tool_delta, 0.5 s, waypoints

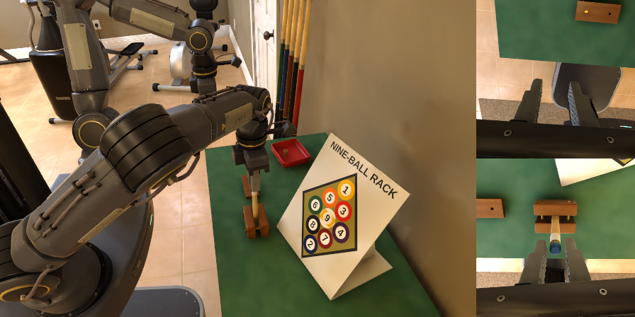R 1 565 615, 0 100 0, 24 0 -97, 21. L -114 498 852, 0 100 0, 13 0 -99, 30. Base. Camera 732, -4 62 78, 100 7 0

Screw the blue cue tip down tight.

R500500501500500427479 L500500500500500500500 B500500500
